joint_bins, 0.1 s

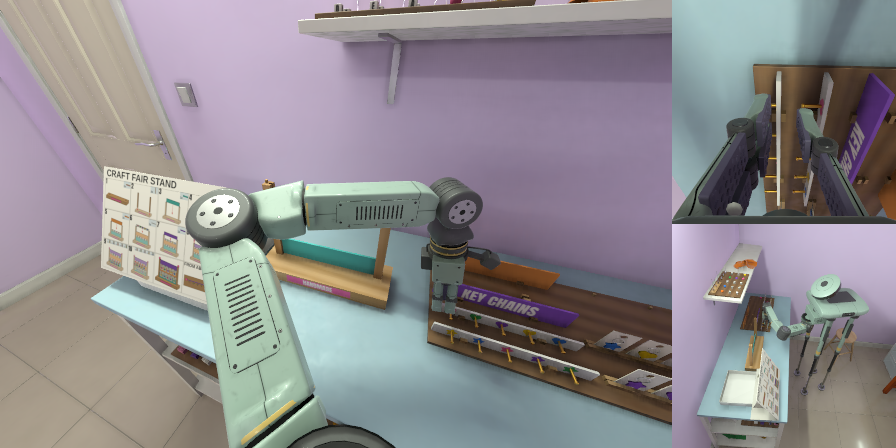R joints -38 108 78 121 64 80 22, 564 -220 123, -6 -19 -98, 96 -28 0, 22. Torso joints 608. Base. Head 3 36. Camera 243 4 554, 81 4 -59, 5 -100 0

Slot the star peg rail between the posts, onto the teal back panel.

144 126 130 124 133 129 115 47 128 128 128 128 128 128
